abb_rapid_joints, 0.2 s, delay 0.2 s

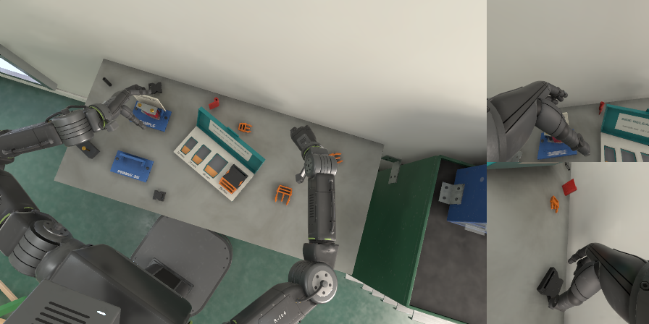R joints 67 31 -73 64 82 -43 -55, 685 -141 897, 41 -13 -90, 31 95 0, 47, tips 13 -1 104, 13 80 105, 5 37 62, -8 34 56, -18 33 50. L joints 6 75 2 138 54 -68 92, 461 271 1062, 29 -51 -81, -86 -51 0, 81, tips 13 10 103, 18 -89 104, 3 -90 105, -11 -90 102, -24 -88 86. Torso joints 734. Base. Camera 370 -91 1911, 14 7 -99, 56 -83 2
T_ROB_R: MoveAbsJ [67.3,30.5,-73.2,63.9,82.2,-42.8,-55.0], vmax, fine, tool0;
T_ROB_R: g_MoveTo 47.4;
T_ROB_R: Set_thumb [12.7,-1.5,104.2];
T_ROB_R: Set_index [12.5,80.5,105.3];
T_ROB_R: Set_middle [5.1,36.6,62.4];
T_ROB_R: Set_ring [-8.2,33.7,55.6];
T_ROB_R: Set_little [-17.6,32.7,49.9];
T_ROB_L: MoveAbsJ [6.0,75.4,1.7,137.7,53.7,-67.6,92.4], vmax, fine, tool0;
T_ROB_L: g_MoveTo 80.6;
T_ROB_L: Set_thumb [12.6,10.3,103.3];
T_ROB_L: Set_index [17.7,-89.0,104.3];
T_ROB_L: Set_middle [3.3,-89.5,105.3];
T_ROB_L: Set_ring [-10.5,-90.1,102.1];
T_ROB_L: Set_little [-23.6,-87.9,85.7];
Set_torso [734.0];
Set_base [0.0,0.0,0.0];

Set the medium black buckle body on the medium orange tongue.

T_ROB_R: MoveAbsJ [65.3,29.4,-72.6,61.5,82.8,-40.8,-58.8], vmax, fine, tool0;
T_ROB_R: g_MoveTo 47.6;
T_ROB_R: Set_thumb [12.8,-1.9,104.0];
T_ROB_R: Set_index [12.6,80.6,105.3];
T_ROB_R: Set_middle [5.1,36.6,62.5];
T_ROB_R: Set_ring [-8.3,33.8,56.0];
T_ROB_R: Set_little [-17.5,32.7,50.3];
